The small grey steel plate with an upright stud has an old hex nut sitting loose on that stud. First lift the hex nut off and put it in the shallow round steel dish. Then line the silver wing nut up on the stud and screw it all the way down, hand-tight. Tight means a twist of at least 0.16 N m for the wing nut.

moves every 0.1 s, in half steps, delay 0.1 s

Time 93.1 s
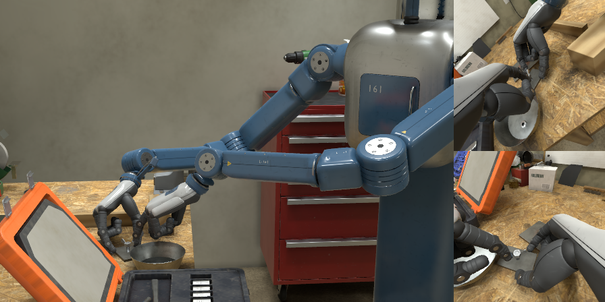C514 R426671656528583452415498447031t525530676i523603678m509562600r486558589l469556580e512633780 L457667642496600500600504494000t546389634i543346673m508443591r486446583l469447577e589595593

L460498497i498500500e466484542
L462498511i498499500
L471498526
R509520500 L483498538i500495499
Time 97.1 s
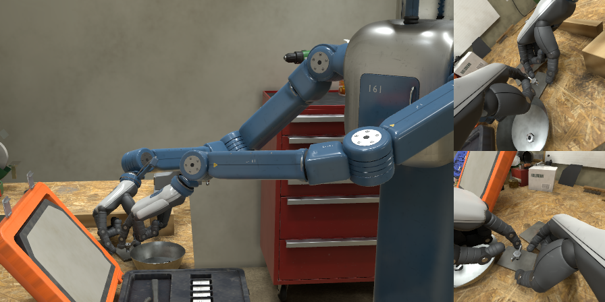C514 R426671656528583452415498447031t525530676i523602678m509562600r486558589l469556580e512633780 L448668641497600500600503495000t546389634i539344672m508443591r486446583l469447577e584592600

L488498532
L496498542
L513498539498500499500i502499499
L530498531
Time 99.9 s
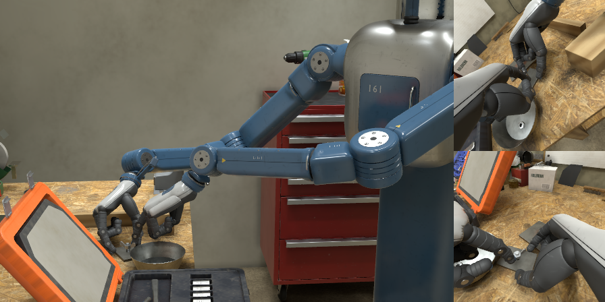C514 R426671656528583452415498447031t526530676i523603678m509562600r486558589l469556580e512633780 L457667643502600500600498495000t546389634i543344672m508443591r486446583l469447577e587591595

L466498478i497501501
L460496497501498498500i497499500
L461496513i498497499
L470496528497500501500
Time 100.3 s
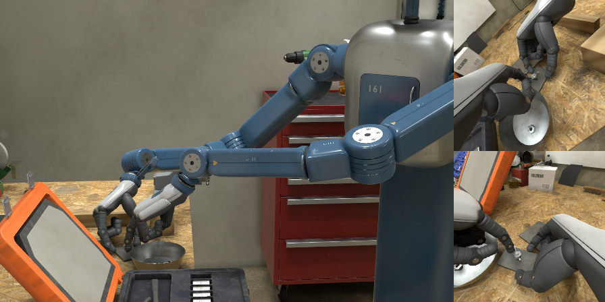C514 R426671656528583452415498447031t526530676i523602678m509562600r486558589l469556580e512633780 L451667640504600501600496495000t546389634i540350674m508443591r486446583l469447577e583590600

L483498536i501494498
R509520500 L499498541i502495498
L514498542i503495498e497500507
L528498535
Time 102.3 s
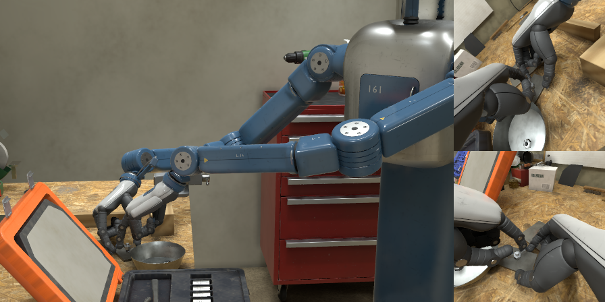C514 R426671656528583452415498447031t526530676i523602678m509562600r486558589l469556580e512633780 L447668646504600500600496495000t546389634i538344672m508443591r486446583l469447577e579589608

L538500522i503500500
L542500504i503502501
L543500489i502504501
L533502471e519500467
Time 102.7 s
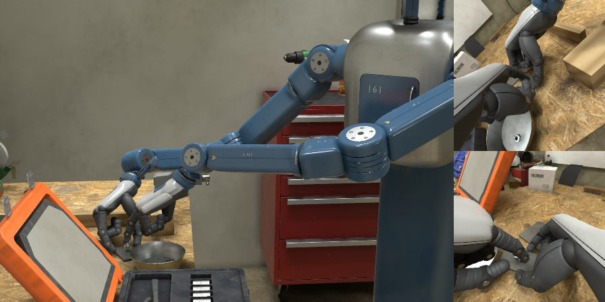C514 R426671656528583452415498447031t526530676i523602678m509562600r486558589l469556580e512633780 L453667651503600500600497495000t546389634i542339670m508443591r486446583l469447577e582591602

L521502463i499505502
R508520501 L504498458i498505502
L490498458
L476498467i497503501
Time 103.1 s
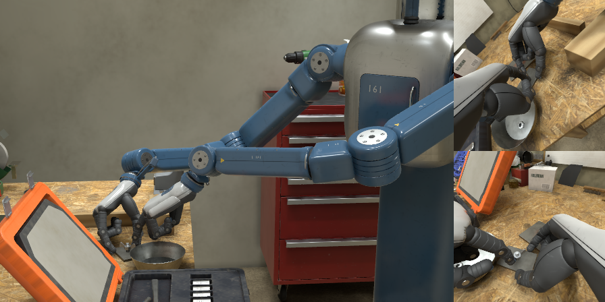C514 R426671656528583452415498447031t526530676i523603678m509562600r486558589l469556580e512633780 L457668643503600500600497494000t546389634i543345672m508443591r486446583l469447577e586591595

L463498479
L460498497i497499500
L463496509
L478496510i499496499
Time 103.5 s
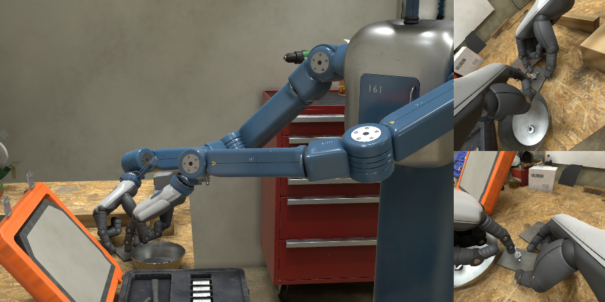C514 R426671656528583452415498447031t526530676i523602678m509562600r486558589l469556580e512633780 L450668640504600501600496494000t546389634i540350674m508443591r486446583l469447577e581590604

Li501494498
R509518500 L502498501i501494498
Li502495498
L500498504i502495498
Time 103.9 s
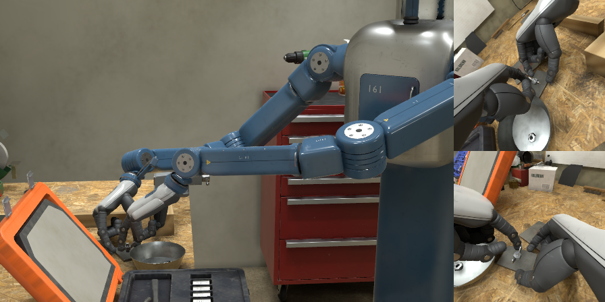C514 R426671656528583452415498447031t526530676i523602678m509562600r486558589l469556580e512633780 L448668641504600500600496495000t546389634i539346673m508443591r486446583l469447577e580589605

L495498520
L492498536i502497499
R508520501 L503498546
L518498543e498500505
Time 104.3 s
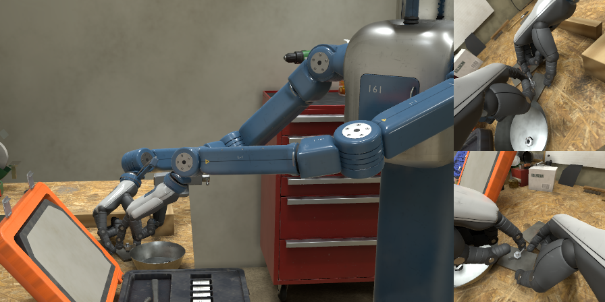C514 R426671656528583452415498447031t526530676i523602678m509562600r486558589l469556580e512633780 L447668645504600500600496495000t546389634i540342672m508443591r486446583l469447577e579590608

L532500530i502500500e508502486
L542500515i502502501
L544500496
L540500481
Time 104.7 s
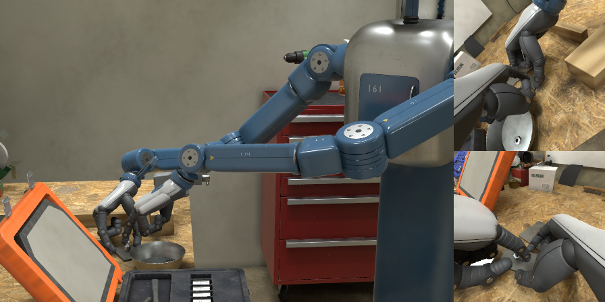C514 R426671656528583452415498447031t526530676i523602678m509562600r486558589l469556580e512633780 L453668651503600499600497495000t546389634i542339671m508443591r486446583l469447577e583591601

L526500466
L514500460i498506502
L497500459
L480500462
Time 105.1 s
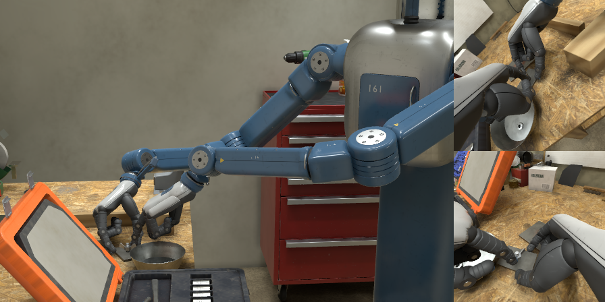C514 R426671656528583452415498447031t526530676i523603678m509562600r486558589l469556580e512633780 L458668644503600500600497494000t546389634i543343672m508443591r486446583l469447577e586591596

L468498474i497502501
L461498489i497500500
L460498510i498498499e467486553
L467498524i498495498
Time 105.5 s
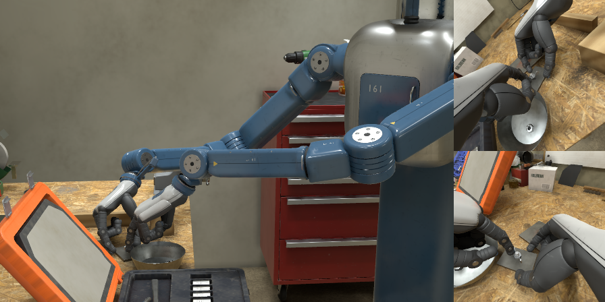C514 R426671656528583452415498447031t526530676i523602678m509562600r486558589l469556580e512633780 L452668640504600500600496494000t546389634i541350674m508443591r486446583l469447577e583590600

L481496537i500494498
L498496543i501495498
R509520500 L514498542i503495498
L528498535
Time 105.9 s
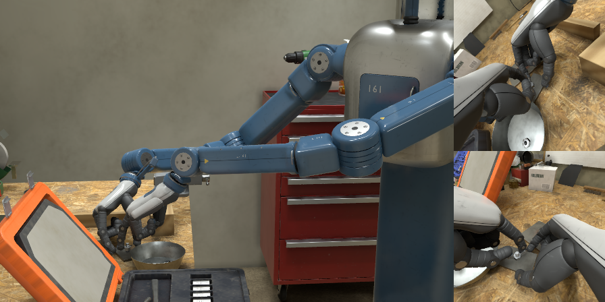C514 R426671656528583452415498447031t526530676i523602678m509562600r486558589l469556580e512633780 L447668647504600500600496495000t546389634i538344672m508443591r486446583l469447577e579589608

L539498520i503499500
L545500503i503501501
L541500483i502503501
L531500470i501505502
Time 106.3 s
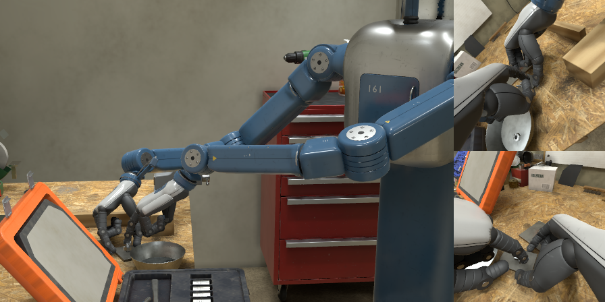C514 R426671656528583452415498447031t526530676i523602678m509562600r486558589l469556580e512633780 L455668650503600499600497495000t546389634i542339670m508443591r486446583l469447577e584591599

L516500461i499505502e509496480
R508520501 L500500456i498505502e501494494
L482498461i497504502e491492511
L469498471i497503501
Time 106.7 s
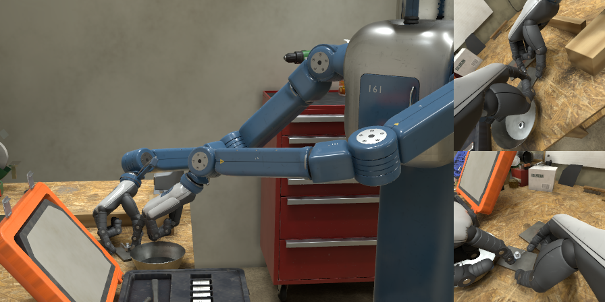C514 R426671656528583452415498447031t526530676i523602678m509562600r486558589l469556580e512633780 L457668643503600500600497494000t546389634i544345672m508443591r486446583l469447577e586590596

L460498486i496500500
L459498503
L467498524i499495499
L477496536i500494498
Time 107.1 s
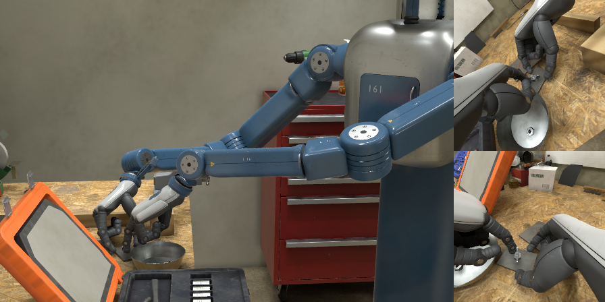C514 R426671656528583452415498447031t526530676i523602678m509562600r486558589l469556580e512633780 L449669641505600500600495494000t546389634i539349674m508443591r486446583l469447577e580589605

R509520500 L495496544i501495498
L511498544i502496498
L527498537i503497499
L540498523i503499500e514504474
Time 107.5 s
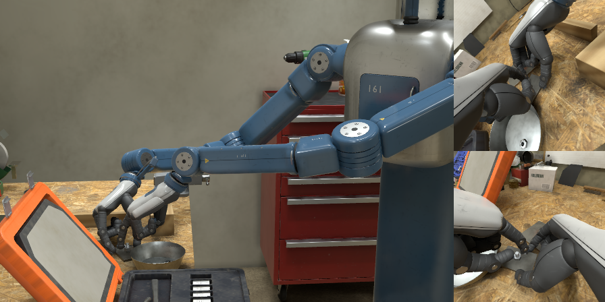C514 R426671656528583452415498447031t526530676i523602678m509562600r486558589l469556580e512633780 L448669649504600500600496495000t546389634i539342671m508443591r486446583l469447577e580590607

L545500503i503502500e518502464
L542500486i502503501
L531502470i501505502
L519500463
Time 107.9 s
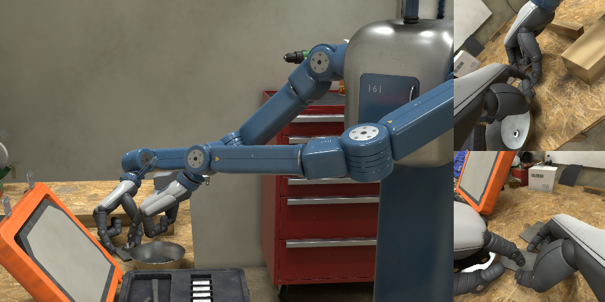C514 R426671656528583452415498447031t526530676i523602678m509562600r486558589l469556580e512633780 L456668650503600499600497495000t546389634i543340670m508443591r486446583l469447577e584590599

R508520501 L501500459i498506502
L485498460
L470498469i497503501
L462498483i496500500
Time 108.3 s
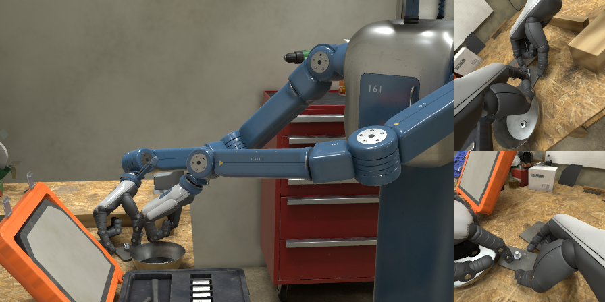C514 R426671656528583452415498447031t526530676i523602678m509562600r486558589l469556580e512633780 L456669642503600500600497494000t546389634i544346673m508443591r486446583l469447577e586591596

L461498504
L464498521i498497499
L475496535
R509520500 L492496542i501495499e481494533
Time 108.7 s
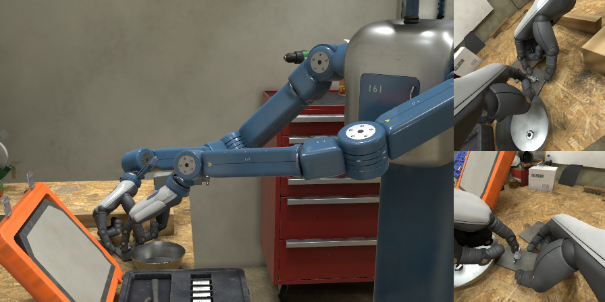C514 R426671656528583452415498447031t526530676i523602678m509562600r486558589l469556580e512633780 L448669642505600501600495495000t546389634i538349674m508443591r486446583l469447577e579589607

L509498544
L524498539i503495498
L538500524i503497499
L544498509i503500500
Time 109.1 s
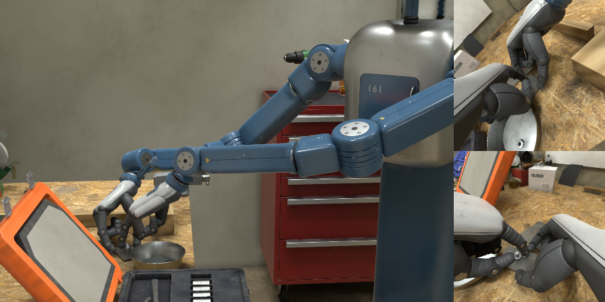C514 R426671656528583452415498447031t526530676i523602678m509562600r486558589l469556580e512633780 L449669649504600500600496495000t546389634i539342672m508443591r486446583l469447577e579589607

L543500489
L536500475i502504501
L520502461i500504502
R508520501 L505500456i499505502
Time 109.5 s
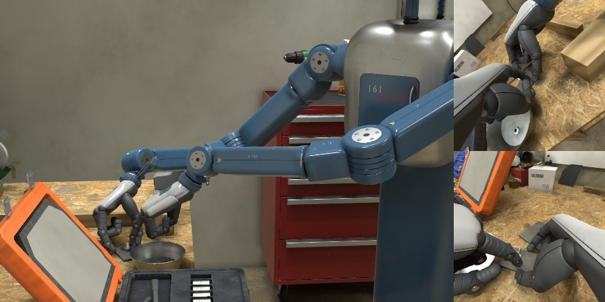C514 R426671656528583452415498447031t526530676i523602678m509562600r486558589l469556580e512633780 L457669648503600500600497495000t546389634i543340671m508443591r486446583l469447577e585591598

L487500461i498505502e493490506
L474498466i497504501
L463498481i496501500
L460498497
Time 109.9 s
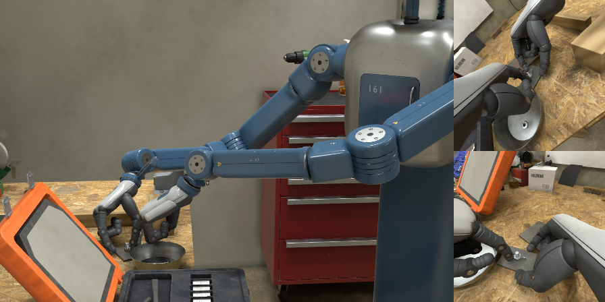C514 R426671656528583452415498447031t526530676i523602678m509562600r486558589l469556580e512633780 L454669640504600500600496494000t546389634i542348673m508443591r486446583l469447577e584589599

L464496521i498497499
L473496531
L488498541i500495499
R509520500 L504498544i502495499
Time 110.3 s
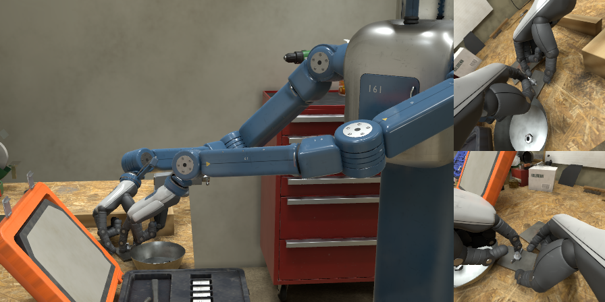C514 R426671656528583452415498447031t526530676i523602678m509562600r486558589l469556580e512633780 L447669644504600500600496495000t546389634i538348673m508443591r486446583l469447577e579589608

L523498541i503495498
L537498530i504498499e512504479
L544500509e518504466
L544500491i502503501e521504463
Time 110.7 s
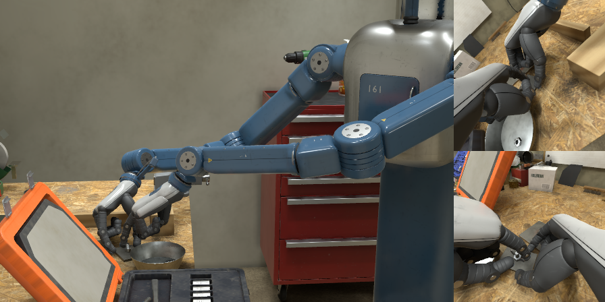C514 R426671656528583452415498447031t526530676i523602678m509562600r486558589l469556580e512633780 L451669651503600500600497495000t546389634i540340671m508443591r486446583l469447577e580590605

L536500475
L523500464i500505502
R508520501 L506500457
L492498459i498504502
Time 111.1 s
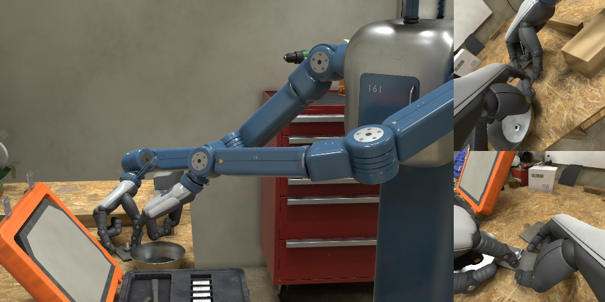C514 R426671656528583452415498447031t526530676i523602678m509562600r486558589l469556580e512633780 L458669646503600500600497494000t546389634i544342672m508443591r486446583l469447577e586590596

L493498473i497503501
L497498488i496501500
hold
hold
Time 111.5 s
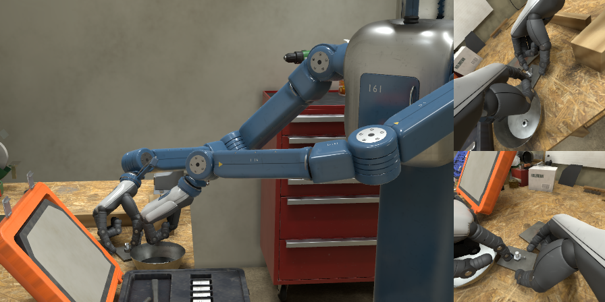C514 R426671656528583452415498447031t526530676i523602678m509562600r486558589l469556580e512633780 L456669641504600500600496494000t546389634i541347673m508443591r486446583l469447577e586590596

Li498498499
L497498497i498497499
L492498494
L490496493
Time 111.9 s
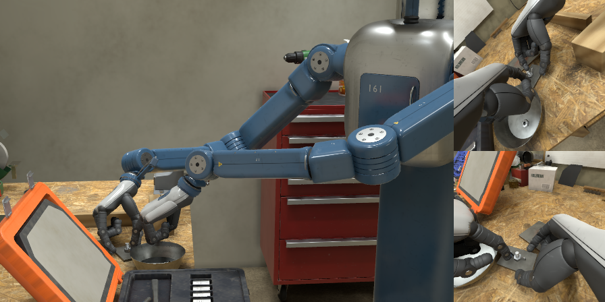C514 R426671656528583452415498447031t526530676i523602678m509562600r486558589l469556580e512633780 L456669641504600500600496494000t546389634i540346673m508443591r486446583l469447577e585590597

L492496494i499497499
L490496498
R509520500 L490498498i500497499
L489498500i500496499
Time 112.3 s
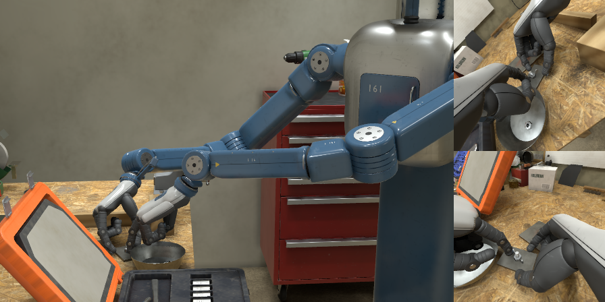C514 R426671656528583452415498447031t526530676i523602678m509562600r486558589l469556580e512633780 L454669640504600500600496494000t546389634i539346673m508443591r486446583l469447577e584590598

L491498500i501496499
L490498502i501496499
L490498502i501496499
L489498504
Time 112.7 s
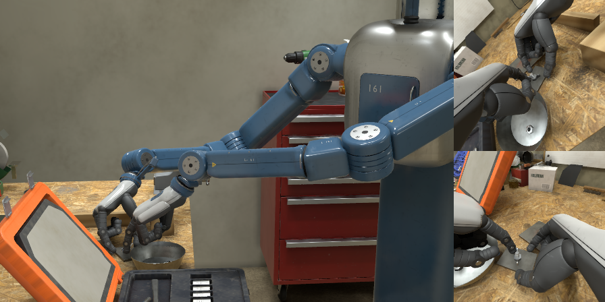C514 R426671656528583452415498447031t526530676i523602678m509562600r486558589l469556580e512633780 L452669640504600500600496494000t546389634i540345673m508443591r486446583l469447577e583589600

L490498507i501496498
L490498507i501496498
L493498506
L494498508i501499499
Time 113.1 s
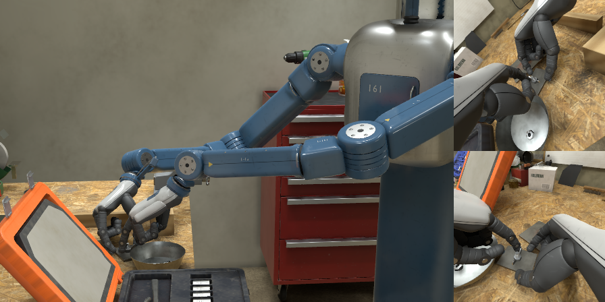C514 R426671656528583452415498447031t526530676i523602678m509562600r486558589l469556580e512633780 L449669641504600500600496495000t546389634i540342672m508443591r486446583l469447577e581589604

L493498510
L495498511
L497498512i502499500
L498498510
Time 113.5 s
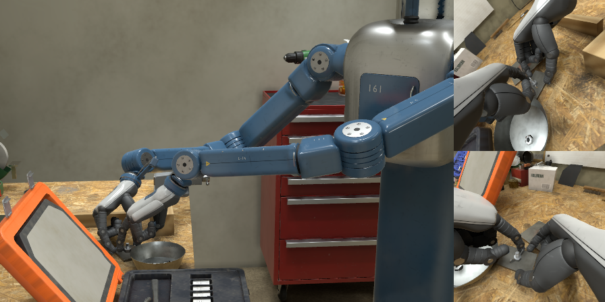C514 R426671656528583452415498447031t526530676i523602678m509562600r486558589l469556580e512633780 L447669643504600500600496495000t546389634i540343672m508443591r486446583l469447577e579589607

L499498513
L500498515i502499499
L502498501500500500500
Li504498499
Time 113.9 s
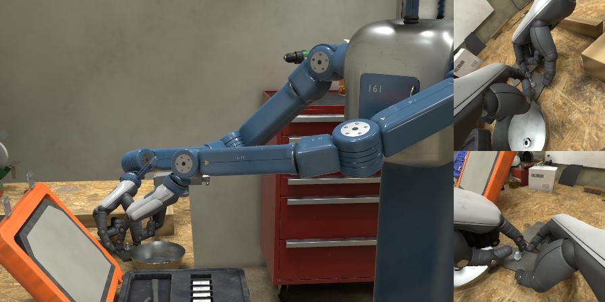C514 R426671656528583452415498447031t526530676i523602678m509562600r486558589l469556580e512633780 L446669644504600500600496496000t546389634i539345673m508443591r486446583l469447577e579589608

L503498497
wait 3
L504498502500502500500
L505498502
L506498505
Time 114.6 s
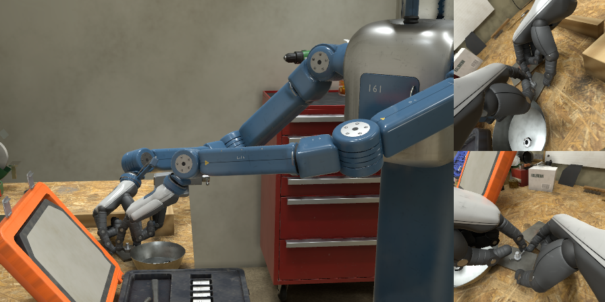C514 R426671656528583452415498447031t526530676i523602678m509562600r486558589l469556580e512633780 L447669644504600500600496496000t546389634i541343672m508443591r486446583l469447577e579589607

L507498510i501501500
R508520501 L505498513
L506498516
L505498518i503502501
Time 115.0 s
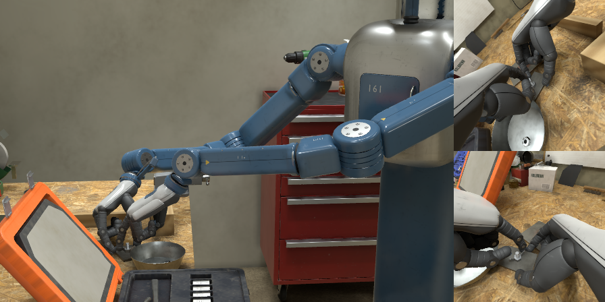C514 R426671656528583452415498447031t526530676i523602678m509562600r486558589l469556580e512633780 L447669645504600500600496497000t546389634i539342671m508443591r486446583l469447577e579589607

Li505503501
R509520500
Li506504502
Li506505502
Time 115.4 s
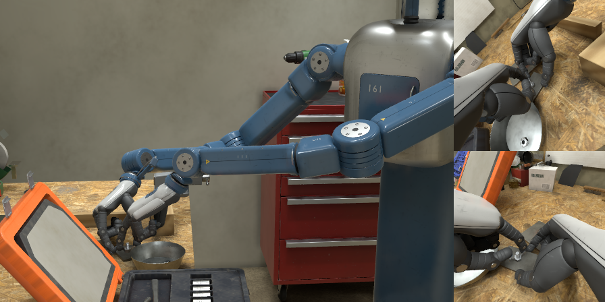C514 R426671656528583452415498447031t526530676i523602678m509562600r486558589l469556580e512633780 L447669645504600500600496498000t546389634i538342671m508443591r486446583l469447577e579589608

Li507505502
L506498511
L506498516i507505501
L505498518
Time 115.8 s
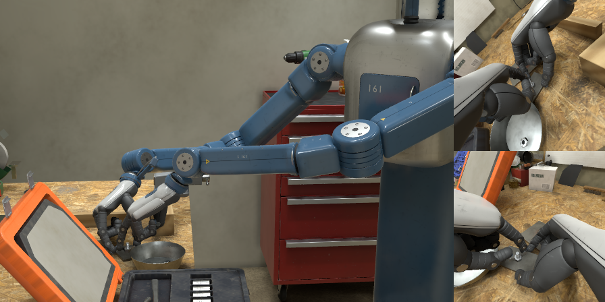C514 R426671656528583452415498447032t526529676i523602678m509562600r486558589l469556580e512633780 L447669646504600500600496498000t546389634i540342672m508443591r486446583l469447577e579589608

L505498518i507506502
L505500513500508500500i507507502
L506500511
Li506508502
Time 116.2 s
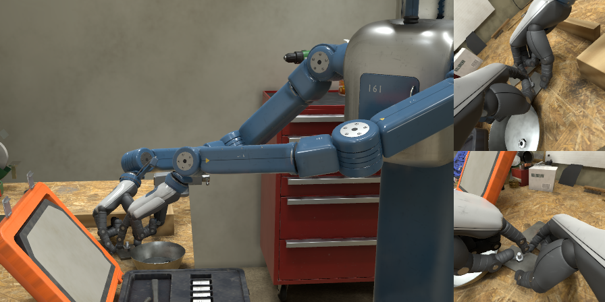C514 R426671656528583452415499447033t525528676i523603678m509562600r486558589l469556580e512633780 L447669647503600500600496498000t546389634i541342671m508443591r486446583l469447577e579589608

Li506508502
Rm500500499r500500499l501501499 Li506509503
R507522499
R507524499
R509526500 Li506509503
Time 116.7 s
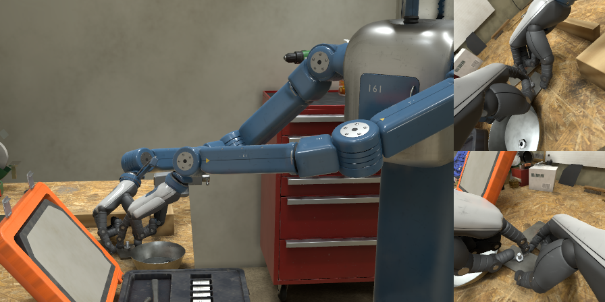C514 R426671656528583453415499447034t525527676i523602678m509562599r486558588l470557579e512633780 L447669647503600500600497498000t546389634i541342672m508443591r486446583l469447577e579589608

hold
Li505510503
hold
R509526500
Li505510503
hold
L508502510i505511503
R509528500 L509502513
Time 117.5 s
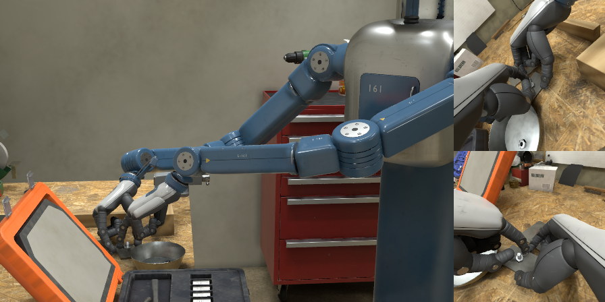C514 R426671656528583452415498447034t526527676i523602678m509562599r486558588l470557579e512633780 L447669647503600500600497498000t546389634i541343672m508443591r486446583l469447577e579589608

L510504516
L510506516
Li505511504
L509504513
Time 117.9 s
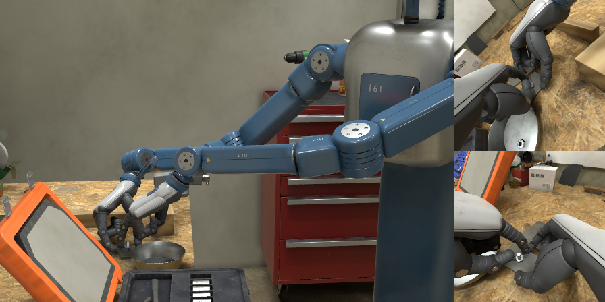C514 R426671656528583452415498447034t526527676i523602678m509562599r486558588l470557579e512633780 L448669648502600500600498499000t546389634i541343672m508443591r486446583l469447577e579590608

Li505512504
Li505513504
Rt496508499l500500501 L508502510i505514504
Rm500500501r499500501 L504502506
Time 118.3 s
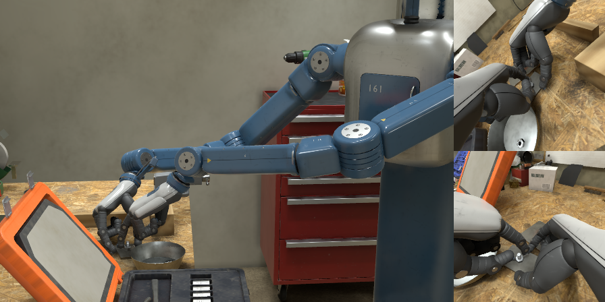C514 R426671656528583452415498447034t526527676i523602678m509562599r486558588l470557579e512633780 L448669648502600500600498499000t546389634i541342672m508443591r486446583l469447577e579590607

L502502501i505514504
L500502496
R509526500l501499500 L501498494
R509518500t496506500i499498500m500500502r500500501l501499501 L503480499
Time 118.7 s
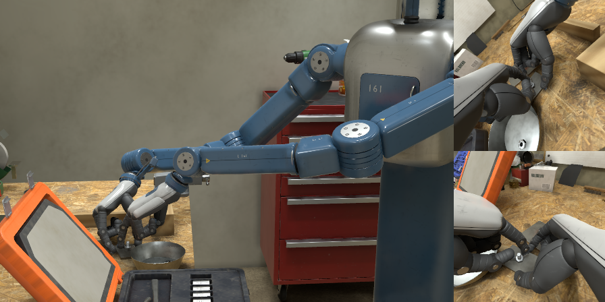C514 R426671656528583452415498447034t526527676i523602678m509562600r486558589l469557580e512633780 L447669646503600500600497497000t546389634i543348674m508443591r486446583l469447577e579589608

R509508500t495501500i498502500m500500504r500500503l500500502 L505458502i502507502
R509496500t495499500i498505500m500500505l500500502 L516432503500504504500i501504501e505472465
R507486499t496498500i499505500r500500503l500500503 L530420501500502509500i501503501
R504478500t497498500i499505500 L548428496499500517500i498493498
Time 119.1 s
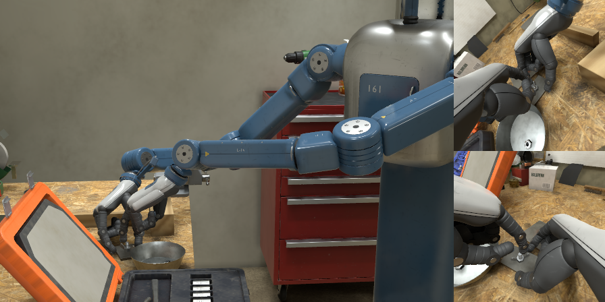C514 R426670656529583453415499447035t524527677i522604678m509562604r486558591l469556582e512633780 L447661647502600500600498496000t546389634i545354675m508443591r486446583l469447577e580586604

R503476499i500502500r500499502l501499502 L562444495499498522500i497490497
R502480501t500504500i500497500 L574452496500496524500i497491497
R502486501t500508500i500493500 L582452498500496529500
R502490501t501510500i500490500 L589448499499496532500
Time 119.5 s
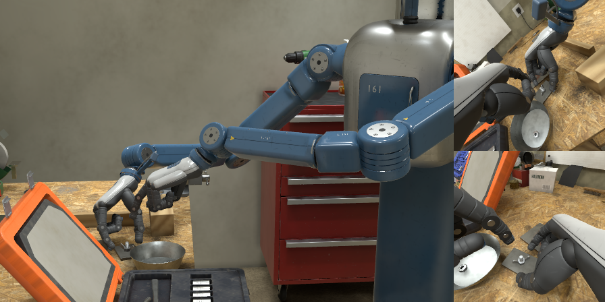C514 R426666656529584453415500447036t521527677i521607678m509562605r486557594l470555585e511631781 L460646646483598498598517499000t546389634i542345673m508443591r486446583l469447577e596588581

R504494500502498501500t500511500i500489500 L593446498499494532500e581540438
R503496497505498502500t500511500i500489500 L593448498499494530500
R504496495506498505500t500505500 L584454499499496530500
R505496494510498507500t501508498i501491498m500500498r500500498l500501498 L572460497499496526500
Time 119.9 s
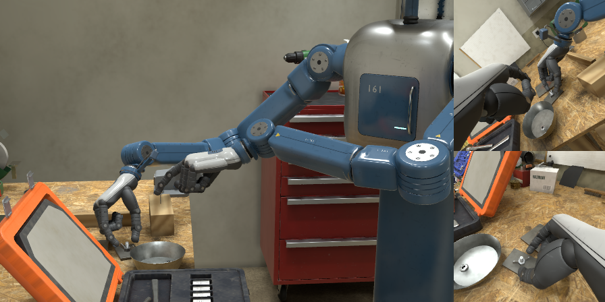C514 R427666656529585455416500446018t521539677i522595678m509562605r486557594l470555585e510631781 L476636645461592496592539502000t546389634i541345672m508443591r486446583l469447577e610595571

R506496492512496508500t500499500i500499500m500500501r500501500l500500499 L554470498499498517500
R507496490513496510500t500501501i500498501m500500501r500500501 L535480501500498511500
R509498491515496511500t501508498i501492498m500500499r500500499l501500499 L518492499e511504496
R509496491515496511500t500499500i499500500m500500499r500500499l501500500 Le499494497
